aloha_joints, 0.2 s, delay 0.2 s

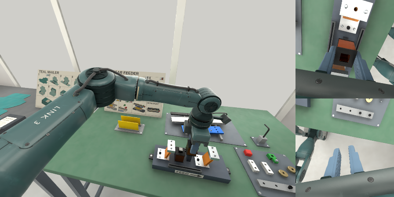R joints 107 89 -86 118 -79 108 6, 325 -409 232, -1 1 -100, 42 -91 -1, 18. L joints 100 -3 -102 79 101 -79 -9, 428 -98 127, 1 -2 -100, -100 -1 -1, 36. Torso joints 380. Base. Head 11 31. Camera 118 18 511, 84 17 -52, 20 -98 0
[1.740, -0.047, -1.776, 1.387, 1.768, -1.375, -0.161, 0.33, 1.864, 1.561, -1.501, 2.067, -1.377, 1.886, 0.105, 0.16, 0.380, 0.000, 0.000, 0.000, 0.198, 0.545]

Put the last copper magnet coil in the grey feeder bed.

[1.721, -0.051, -1.786, 1.384, 1.752, -1.363, -0.158, 0.24, 1.864, 1.561, -1.501, 2.068, -1.377, 1.886, 0.105, 0.16, 0.380, 0.000, 0.000, 0.000, 0.198, 0.545]
